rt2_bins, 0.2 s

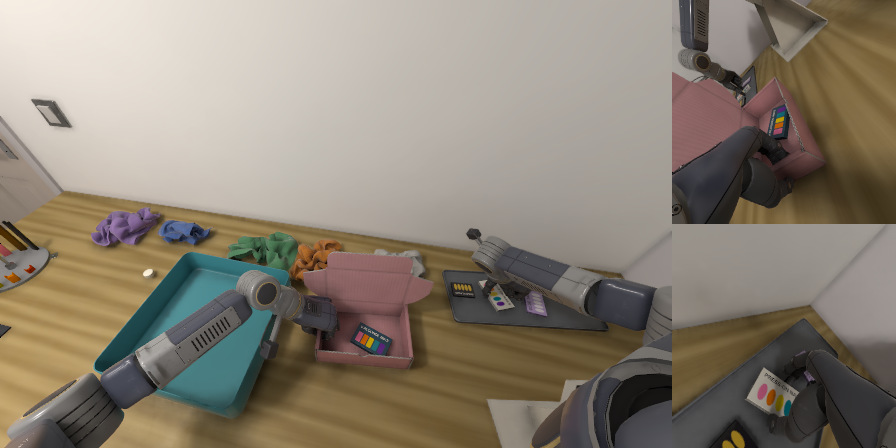R 457 -544 18, 0 0 -100, 2 -100 0, 47, tips 15 15 124, 23 77 125, 6 77 125, -10 41 62, -21 39 56. L 422 -36 32, 10 -2 -100, 17 99 -1, 5, tips 12 -34 123, 23 -54 125, 7 -55 125, -10 -43 56, -22 -42 51. Base. Head -10 43. Camera 115 -17 697, 71 -13 -69, -18 -98 0

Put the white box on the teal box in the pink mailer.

0 128 128 128 128 128 128 170 128 128 128 128 128 128 128 128 128 128 128 127 128 129 127 128 128 128 128 128 128 255 128 128 128 128 128 128 128 128 128 128 128 128 128 128 128 128 128 128 128 128
